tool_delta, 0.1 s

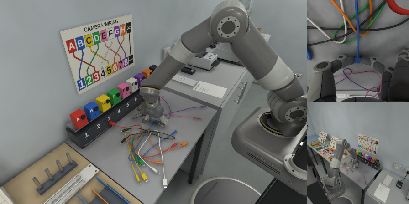R 13 701 743, 9 97 25, -86 -5 51, 13, tips 0 -20 159, 30 122 160, 0 17 161, -30 124 157. Base. Camera 1558, 0 60 80, 100 -1 0

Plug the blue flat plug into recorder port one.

R500500500500500500487t500506495i500495504m500488492r500493506 B500500500
